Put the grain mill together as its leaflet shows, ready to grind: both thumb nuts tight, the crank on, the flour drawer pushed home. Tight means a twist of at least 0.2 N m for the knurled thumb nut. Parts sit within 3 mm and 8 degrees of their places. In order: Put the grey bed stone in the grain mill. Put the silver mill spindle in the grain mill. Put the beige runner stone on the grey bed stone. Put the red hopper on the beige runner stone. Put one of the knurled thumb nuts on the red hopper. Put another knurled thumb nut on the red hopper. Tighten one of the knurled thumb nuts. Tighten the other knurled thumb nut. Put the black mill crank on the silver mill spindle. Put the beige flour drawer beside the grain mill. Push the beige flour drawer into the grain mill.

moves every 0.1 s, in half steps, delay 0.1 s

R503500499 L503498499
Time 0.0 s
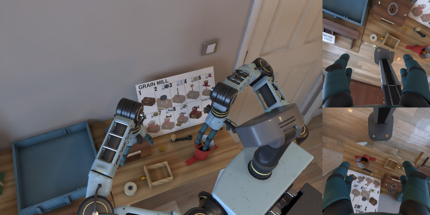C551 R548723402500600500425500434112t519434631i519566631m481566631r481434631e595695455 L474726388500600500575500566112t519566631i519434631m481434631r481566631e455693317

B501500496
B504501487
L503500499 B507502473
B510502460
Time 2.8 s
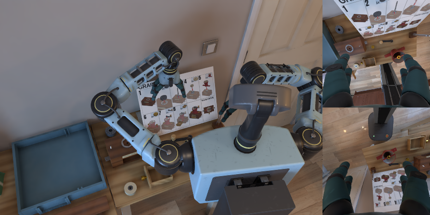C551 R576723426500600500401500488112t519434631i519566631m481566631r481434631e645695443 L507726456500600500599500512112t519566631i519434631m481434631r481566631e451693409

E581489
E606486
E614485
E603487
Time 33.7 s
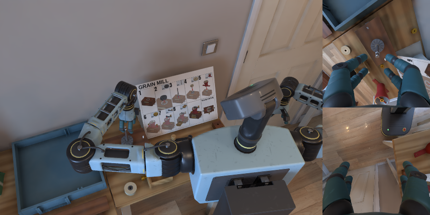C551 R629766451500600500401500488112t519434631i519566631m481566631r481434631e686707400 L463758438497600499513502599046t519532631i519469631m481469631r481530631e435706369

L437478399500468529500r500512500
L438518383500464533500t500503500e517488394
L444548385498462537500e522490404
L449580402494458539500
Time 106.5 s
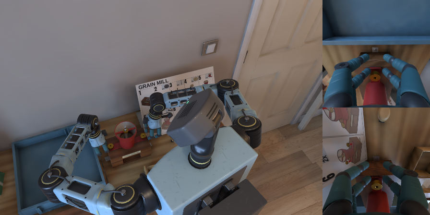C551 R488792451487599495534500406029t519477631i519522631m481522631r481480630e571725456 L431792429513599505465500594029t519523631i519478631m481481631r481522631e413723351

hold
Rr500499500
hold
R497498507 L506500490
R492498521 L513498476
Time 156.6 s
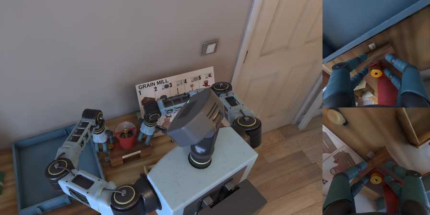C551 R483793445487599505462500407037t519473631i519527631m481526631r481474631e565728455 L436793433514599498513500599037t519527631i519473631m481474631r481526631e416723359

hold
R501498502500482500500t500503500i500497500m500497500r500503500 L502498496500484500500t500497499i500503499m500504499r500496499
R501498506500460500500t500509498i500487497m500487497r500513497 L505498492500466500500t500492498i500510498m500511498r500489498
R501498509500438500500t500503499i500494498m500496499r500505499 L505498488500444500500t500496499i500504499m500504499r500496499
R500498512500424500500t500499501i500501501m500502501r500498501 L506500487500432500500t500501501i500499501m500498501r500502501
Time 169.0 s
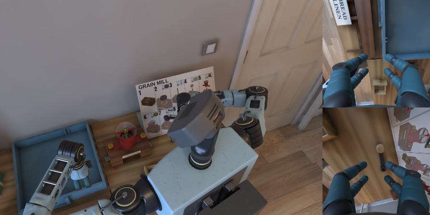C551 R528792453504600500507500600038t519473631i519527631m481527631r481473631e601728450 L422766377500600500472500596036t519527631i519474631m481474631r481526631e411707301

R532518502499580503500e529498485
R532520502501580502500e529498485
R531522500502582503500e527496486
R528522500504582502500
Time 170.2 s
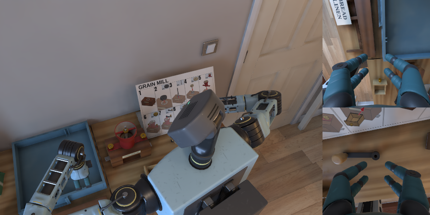C551 R541803454500600500599500517038t519473631i519527631m481527631r481473631e613727443 L422766377500600500472500596036t519527631i519474631m481474631r481526631e411707301

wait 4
R500500500
hold
hold
hold
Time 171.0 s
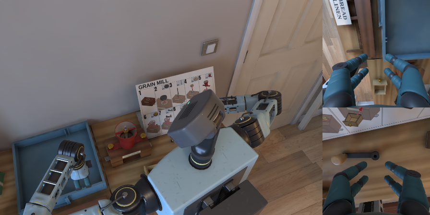C551 R541803454500600500599500516038t519473631i519527631m481527631r481473631e613727443 L422766377500600500472500596036t519527631i519474631m481474631r481526631e411707301

R498510501
R494522506500498500500t500501500m500499500r500501500
R494540506t500506499i500493499m500492499r500508499
R495548503t500501500i500500501m500499500r500501500
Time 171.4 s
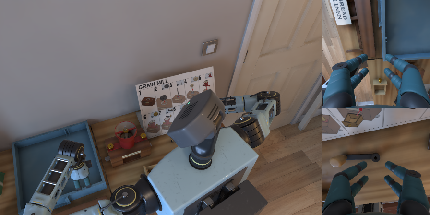C551 R540806455500600500599500517037t519473631i519527631m481526631r481473631e612728443 L422766377500600500472500596036t519527631i519474631m481474631r481526631e411707301

R498548501t500507498i500490498m500490498r500510498
R500540500t500499500i500501500m500502500r500498500
R502524499i500502500
Ri500504501m500505501
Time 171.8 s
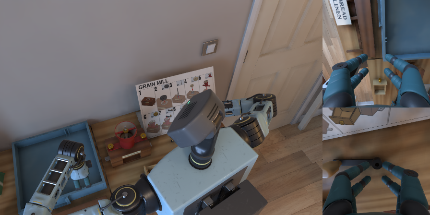C551 R539814455500600500598500517027t519478630i519522630m481521630r481479630e610732443 L422766377500600500472500596036t519527631i519474631m481474631r481526631e411707301

hold
R502506499500500500500t500503502i500495501m500495501r500505501
Rt500510501i500489500m500489500r500511500
Ri500489500m500489500r500511500
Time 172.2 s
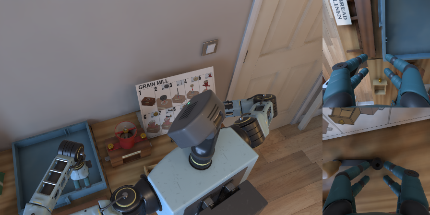C551 R539814455499600501598501517027t519479631i519523631m481522631r481478631e610732443 L422766376500600500472500596036t519527631i519474631m481474631r481526631e411707301

Rt500507498i500487496m500488496r500511496
Rt500515492i500470485m500475487r500524487
Rt500523485i500458471m500465474r500535475
Rt500523486i500459472m500471478
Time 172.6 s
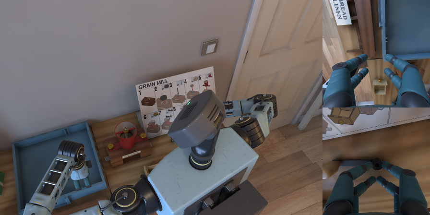C551 R539814455500600501598500517016t519486629i519518631m481505626r481494626e610732443 L422766377500600500472500596036t519527631i519474631m481474631r481526631e411707301

Rt500527485i500457470m500471478r500529478
Rr500529479
R501502497t500526486
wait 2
R501486497
R496468498500496500500
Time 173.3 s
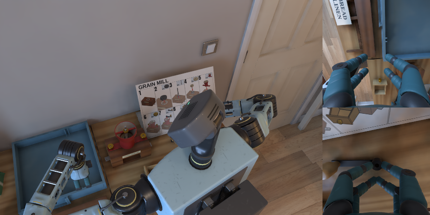C551 R539814455500600501599500517014t519486628i519517630m481505626r481495626e610732443 L422766377500600500472500596036t519527631i519474631m481474631r481526631e411707301

R487446498500476500500
R476432495500454500500
R466430494500436500500e481482518
R456434493498428501500
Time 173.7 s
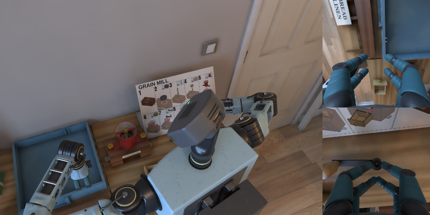C551 R537807455500600501595500530014t519486628i519517630m481505626r481495626e610730444 L422766377500600500472500596036t519527631i519474631m481474631r481526631e411707301

R448436491498422501500
R442438493500422500500
R439438492500422500500
R438442493500422500500
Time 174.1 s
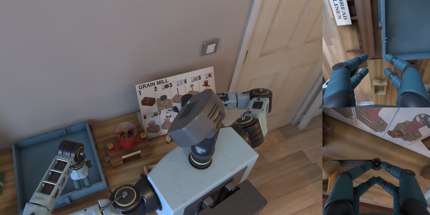C551 R528795454500600500572500570014t518486628i519517630m481505626r481495626e604729448 L422766377500600500472500596036t519527631i519474631m481474631r481526631e411707301

R437444491500420500500
R437444491500420500500
R434444491500420500500e431486525
R434446491498420501500
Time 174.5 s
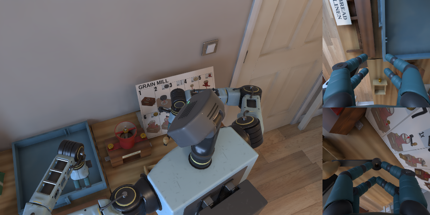C551 R517785453500600501530499596014t518486628i519517630m481505626r481495626e593729452 L422766377500600500472500596036t519527631i519474631m481474631r481526631e411707301

R432448492498422501500
R432448492498422501500
R431448490501422502500
R431450490501420502500
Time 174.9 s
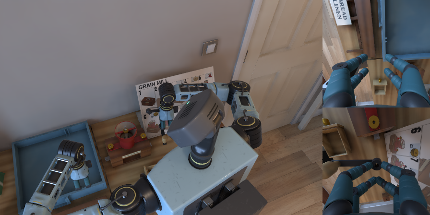C551 R504775452501600500481500598014t518486628i519517630m481505626r481495626e580726456 L422766377500600500472500596036t519527631i519474631m481474631r481526631e411707301

R431452490501420502500
R429452491500420500500
R429454491500420500500
R429454491500420500500
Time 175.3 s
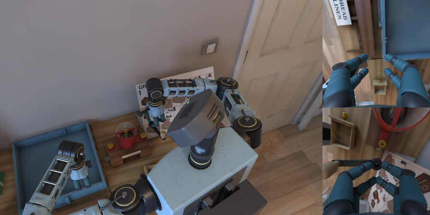C551 R491767450500600500436500577014t518486628i519517630m481505626r481495626e567722457 L422766377500600500472500596036t519527631i519474631m481474631r481526631e411707301

R428456489501420502500e424462489
R427456490499422503500
R427458490499422503500
R428462492500422500500
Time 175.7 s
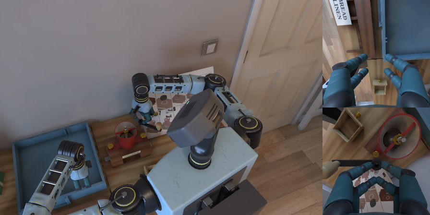C551 R477759449500600500407500536014t518486628i519517630m481505626r481495626e553716455 L422766377500600500472500596036t519527631i519474631m481474631r481526631e411707301

R427464490501422502500
R427468490501424502500
R437474491501434502500
R452480494501448502500
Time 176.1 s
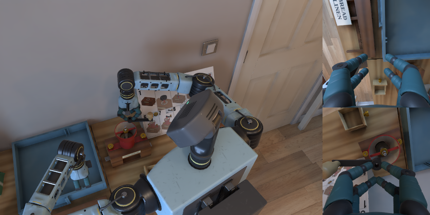C551 R463752448501600500401501489014t518486628i519517630m481505626r481495626e539710450 L422766377500600500472500596036t519527631i519474631m481474631r481526631e411707301

R474488495501468502500
hold
R502496499
hold
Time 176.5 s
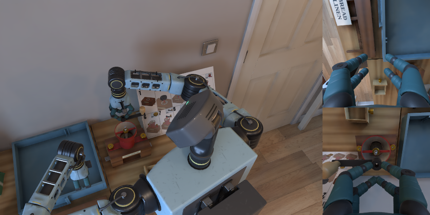C551 R456750447500600500406500465014t518486628i519517630m481505626r481495626e532708446 L422766376500600500472500596036t519527631i519474631m481474631r481526631e411707301

hold
hold
hold
hold
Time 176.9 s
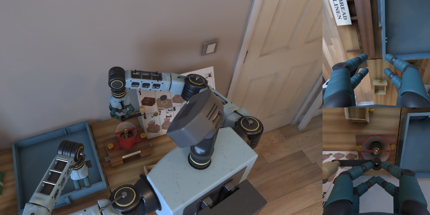C551 R456750447500600500406500465014t518486628i519517630m481505626r481495626e532708446 L422766377500600500472500596036t519527631i519474631m481474631r481526631e411707301

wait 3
R504500500
hold
hold
R504498500
hold
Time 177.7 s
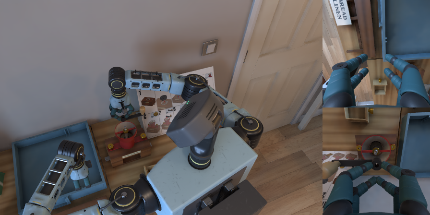C551 R456750447500600500406500465014t518486628i519517630m481505626r481495626e533708446 L422766377500600500472500596036t519527631i519474631m481474631r481526631e411707301

hold
R508510493499498498500
R509522488499496498500
R511532484499496498500
R512534486501496497500
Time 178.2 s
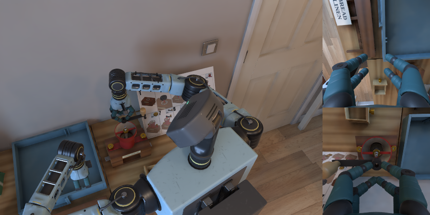C551 R457753446500600500407500464014t518486628i519517630m481505626r481495626e533709446 L422766377500600500472500596036t519527631i519474631m481474631r481526631e411707301

R510530489
R508526493499498498500
R505522497
R503522498
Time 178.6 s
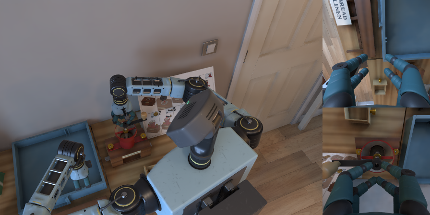C551 R458758444502600500407501462014t518486629i519517630m481505626r481495626e534712446 L422766377500600500472500596036t519527631i519474631m481474631r481526631e411707301

hold
hold
hold
hold
R504506500
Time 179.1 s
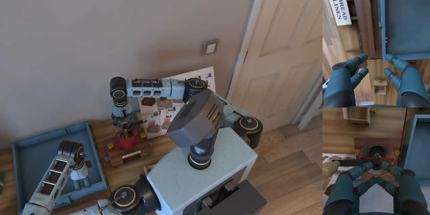C551 R458761444502600499408501462014t518486629i519517630m481505626r481495626e534714446 L422766377500600500472500596036t519527631i519474631m481474631r481526631e411707301

R504514500
R504518500500504500500
R504514500500506500500
R504508500
